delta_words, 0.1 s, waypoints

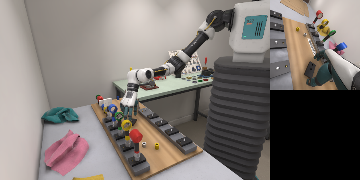R -31 413 728, 0 100 0, -36 0 -93, 76, tips 15 1 125, 23 92 126, 6 92 125, -10 40 66, -21 39 60. Base. Camera 459, -1 34 94, 100 4 0

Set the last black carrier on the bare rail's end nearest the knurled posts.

R down 5 away 1 tipaway 0 close 7t500503500i500497500m500495500r499500500l500501499 B500500500
